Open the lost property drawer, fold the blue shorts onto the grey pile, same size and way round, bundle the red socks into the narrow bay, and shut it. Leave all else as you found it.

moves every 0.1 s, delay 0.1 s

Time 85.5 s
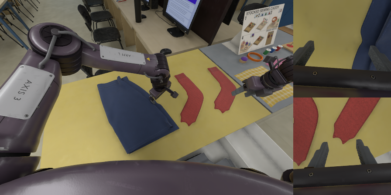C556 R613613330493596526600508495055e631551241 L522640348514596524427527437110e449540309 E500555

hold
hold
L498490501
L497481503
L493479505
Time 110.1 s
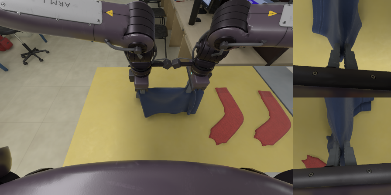C556 R547599328500599513500487599008e606513277 L497599327500599512500512401008e429509296 E500555

R499477497505500500500 L499477497505500500500e501482487
R499477497504500499500e500489490 L499478497504500500500
R499478497504500499500e498485488 L499478498504499500500
R499479498504500500500e499488488 L499479498504500500500
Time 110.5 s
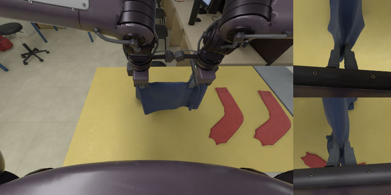C556 R547589328500598519499481598008e606508272 L496589327500598519500519402008e428502290 E500555

R499481498504500500500 L499481497504500500500e501487488
R499483498504500500500 L499482497504500500500e502484485
R500484498503500500500 L499484498504500500500e502488489
R500487498503500500500 L499487499503500500500e501493493
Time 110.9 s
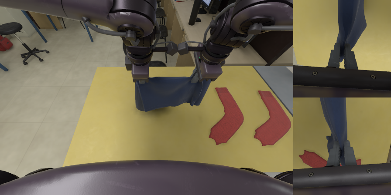C556 R547581327500597524499476597008e607506268 L496581326500597525500525403008e428496285 E500555

R499493499 L499493499
R499497499
hold
hold
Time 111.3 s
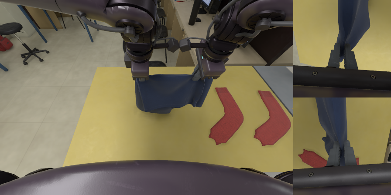C556 R547580327500597526499474597008e608506267 L497580326500597526500526403008e428495284 E500555

hold
B495500500
B485499500
B474499500
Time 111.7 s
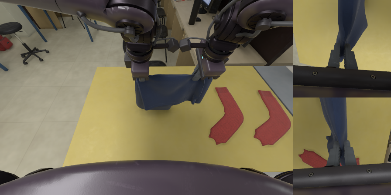C556 R547580327500597525499475597008e608506265 L497580326500597525500525403008e428495282 E500555

B464498501
B455498501
B447497501
B442497501
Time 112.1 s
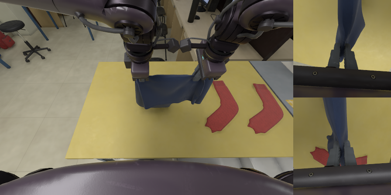C556 R547579326500597526499474597008e608506266 L497580325500597526500526403008e427495283 E500555

B438497501
B436497501
B435497501
B436497501
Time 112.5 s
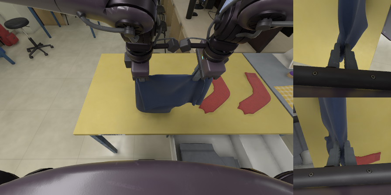C556 R547580327500597526499474597008e608506267 L497580326500597526500526403008e428495284 E500555

B439497501
B443497501
B449497501
B457497501
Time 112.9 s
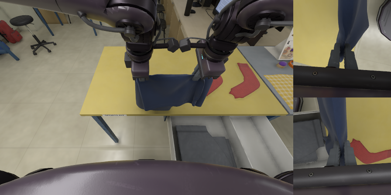C555 R547580328500597526499474597008e608506268 L497580327500597526500526403008e428496285 E500555

B466498501
B475499501
B485499500
hold
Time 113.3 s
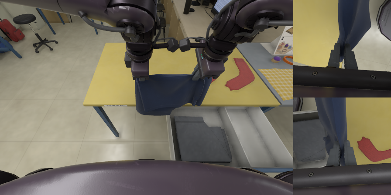C555 R547580328500597526499474597008e607506269 L497580327500597526500526403008e428496285 E500555

B498493500
B495483500
B491473501
B488464500
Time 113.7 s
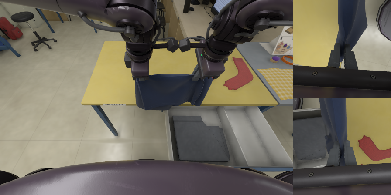C556 R547580327500597525499475597008e609506266 L497580326501597525500525403008e429495282 E500555

B485455500
B483449500
B482446500
B481444500
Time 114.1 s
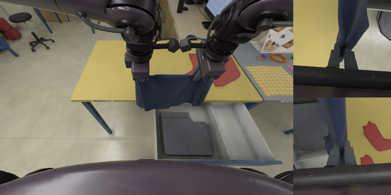C556 R547580327500597526499474597008e608506267 L497580326500597526500526403008e427495284 E500555

B482444501
B482446501
B483449500
B485454500
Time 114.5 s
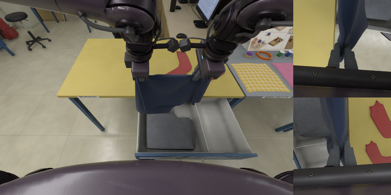C556 R547580327499597526499474597008e607506267 L496580326500597526500526403008e427495284 E500555

B488461500
B490469500
B493478500
B496489501
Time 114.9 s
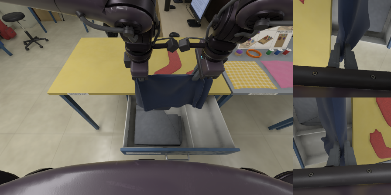C556 R546580327499597526499474597008e606506268 L496580327500597526500526403008e426496284 E500555

hold
hold
hold
hold
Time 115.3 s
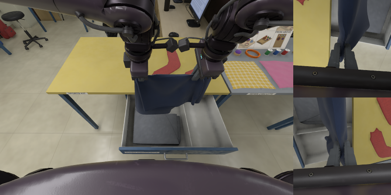C556 R547580327500597526499474597008e608505267 L496580326500597526500526403008e428495284 E500555

hold
hold
hold
hold
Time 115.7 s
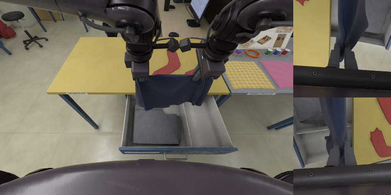C556 R547580327499597526499474597008e607506267 L496580326500597526500526403008e427495284 E500555

hold
hold
hold
hold
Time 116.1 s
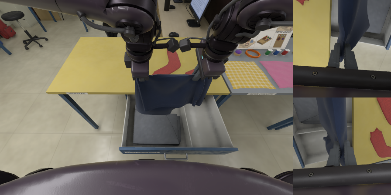C556 R547580327500597526499474597008e608506267 L497580326500597526500526403008e428495284 E500555

hold
hold
hold
hold
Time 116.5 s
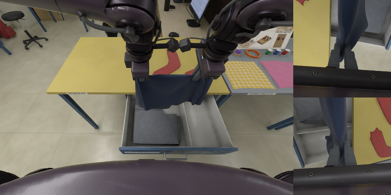C556 R547580327500597526499474597008e608506267 L497580326500597526500526403008e428495284 E500555

hold
hold
hold
hold
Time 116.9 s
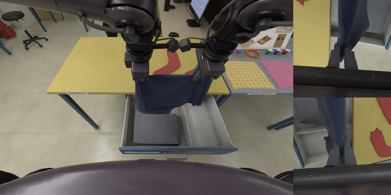C556 R547580327500597526499474597008e608506267 L497580326500597526500526403008e428495284 E500555

hold
hold
hold
hold
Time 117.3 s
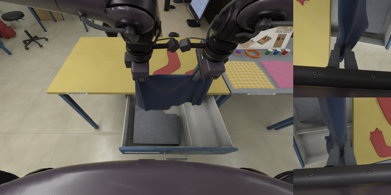C556 R547580327500597526499474597008e608506267 L497580326500597526500526403008e428495284 E500555

hold
hold
hold
hold
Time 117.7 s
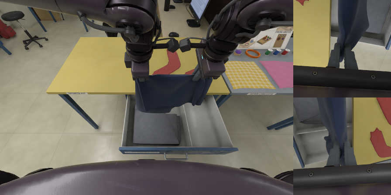C556 R547580327500597526499474597008e608506267 L497580326500597526500526403008e428495284 E500555

hold
hold
hold
hold
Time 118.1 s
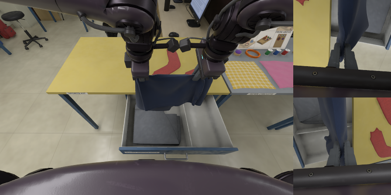C556 R547580327500597526499474597008e608506267 L497580326500597526500526403008e428495284 E500555

hold
hold
hold
hold
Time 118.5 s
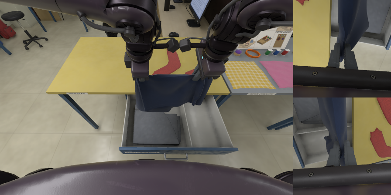C556 R547580327500597526499474597008e608506267 L497580326500597526500526403008e428495284 E500555

hold
R496503500503500500500 L496503500503500500500
R492507501505500500500 L492508502505500500500
R490509502507500500500 L490510503507500500500
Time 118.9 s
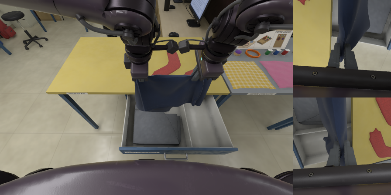C556 R545582328499596529499471596008e607506268 L495582327500596529500529404008e426496284 E500555

R490510503508501500500 L490510503507500500500
R490511503508501500500 L490511503508500500500
R490511503508500500500 L490511503508500500500
R489511503508500500500 L489511504508500499500
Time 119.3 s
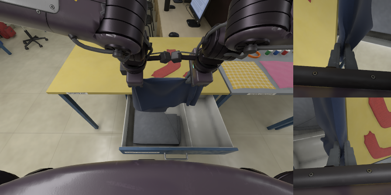C556 R541587330500592540500460592008e606507271 L491587329500592540500540408008e424497285 E500555

R489512503508501500500 L489512505509500500500
R489513504509501500500 L490513505509500500500
R491514505510500500500 L491513505509501500500
R492513506510500500500e487499513 L491514506510501500500e501503504
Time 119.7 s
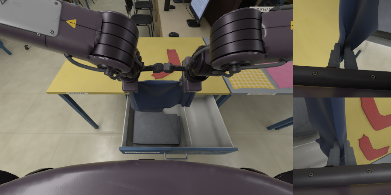C556 R537593332500585552500448585008e603508276 L487593332501586551499551414008e422500286 E500555

R492513506509501500500 L492514506510500500500
R493514506509501500500 L493513506510500500500
R494514507510500499500 L494514507510500500500
R496514508510500499500 L496514509509500500500
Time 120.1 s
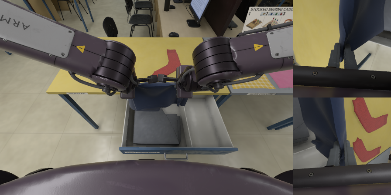C556 R534600336501577563501437577008e596508283 L484600335501577563499563423007e425502289 E500555

R497514508509500500500 L497514509509500500500
R499513509509500500500e493516516 L498513509509500500500
R499513509509500500500e498523517 L499513508509500500500
R500513509509500500500 L500513509509500500500
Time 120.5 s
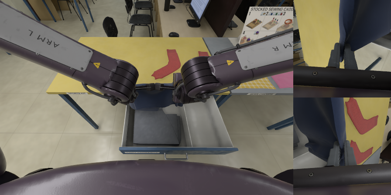C556 R533606340501568573501427568007e592514290 L483606340501568573499573432007e431506294 E500555

R501512509509500500500e498521513 L500513509509500500500
R501512509508500500500e503524511 L500512509509500500500
R501511508508500500500e502521509 L501511508508500500500
R501510508508500500500e500516507 L502510508507500500500
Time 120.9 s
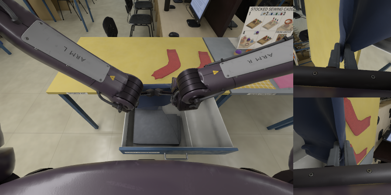C556 R534612344501559581501419559007e592524295 L484612344501559581499581441007e439512299 E500555

R501510507507500500500e502516505 L501510507507500500500
R501509507506500500500e504515503 L500509507507500500500
R501508506506500500500e503511502 L501508506506500500500
Re502506501 L501504503
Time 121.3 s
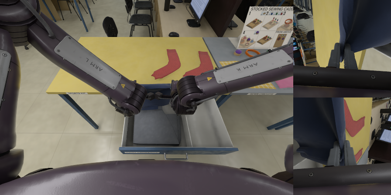C556 R535617348501551586501414551007e593530297 L484617348501551586499586449007e445518302 E500555

R499500499
hold
hold
L499499498501500500500
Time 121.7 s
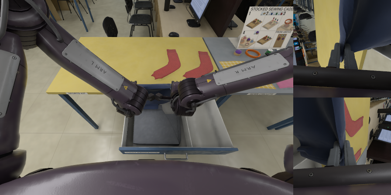C556 R535617348501550587501413550007e594531297 L485617348501551586499586449007e445518303 E500555

hold
hold
hold
hold
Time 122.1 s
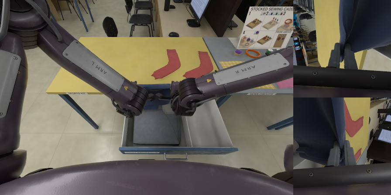C556 R535617348501550586501414550007e594530297 L484617348501550586499586450007e445518303 E500555

hold
hold
hold
hold
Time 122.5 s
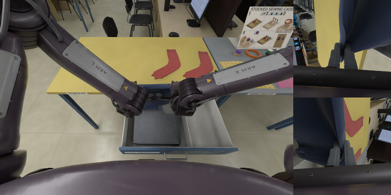C556 R535617348501550586501414550007e594530297 L484617348501550586499586450007e446518303 E500555

hold
hold
hold
hold
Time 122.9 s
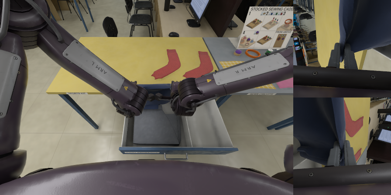C556 R535617348501550586501414550007e594530297 L484617348501550586499586450007e446518303 E500555

hold
hold
hold
hold
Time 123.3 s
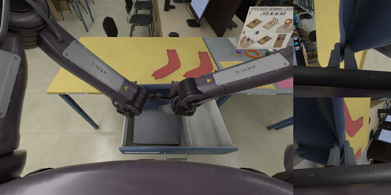C556 R535617348501550586501414550007e594530297 L484617348501550586499586450007e445518303 E500555

hold
hold
hold
hold
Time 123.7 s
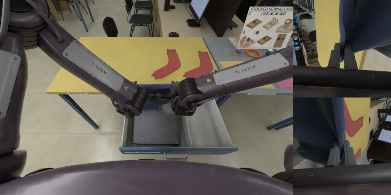C556 R535617348501550586501414550007e594530297 L484617348501550586499586450007e445518303 E500555

hold
hold
hold
hold
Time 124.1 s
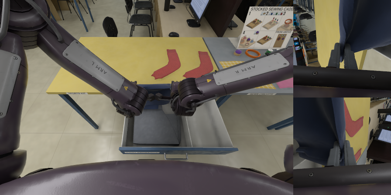C556 R535617348501550586501414550007e594530297 L484617348501550586499586450007e445518303 E500555

hold
hold
hold
hold
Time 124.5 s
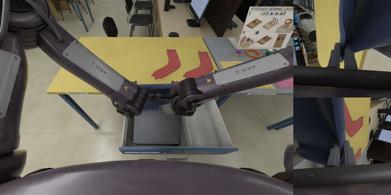C556 R535617348501550586501414550007e594530297 L484617348501550586499586450007e445518303 E500555

hold
hold
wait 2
R499497504 L500498504
R499496509 L500497509501500499500e490501500
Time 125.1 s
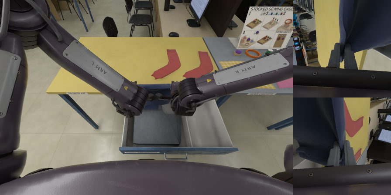C556 R535617349501550587501413550007e593530297 L485617349501550587499587450007e445518303 E500555

R500496511501500499500 L500496511e486503501
R499496511e501496498 L499496511e487503501
R499497510 L500497510501500500500e489503501
R500498509 L501499509e490506502
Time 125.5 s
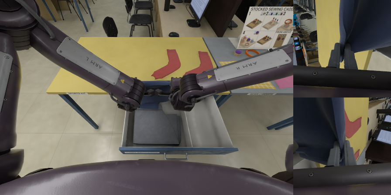C556 R535616355501550587500413550007e594528296 L485616354501550587500587450007e440519303 E500555

R500500508 L500500508e491509503
R499502506 L500503505e492508503
R499505503 L499506503e494510503
R499507500 L499507501e495513504
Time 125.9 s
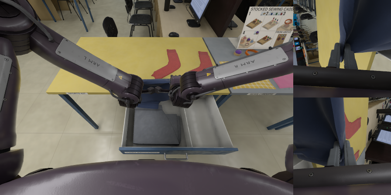C556 R535618358501550587500413550007e592528296 L485618358501550587500587450007e436523304 E500555

R500508497 L500508497e496513504
R500508495 L500508495e496513504
R499508492 L499508492e496514504
R499507491 L499507490e495513503
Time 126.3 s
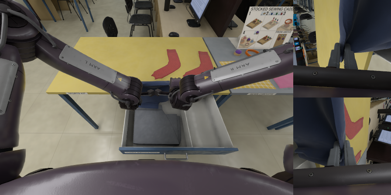C556 R535622356501550587500413550007e591529298 L485622356501550587500587450007e434529306 E500555

R499506489 L500505489e495515503
R499504488 L500504488e496515503
R500505487 L500505487
R500506488 L499507488
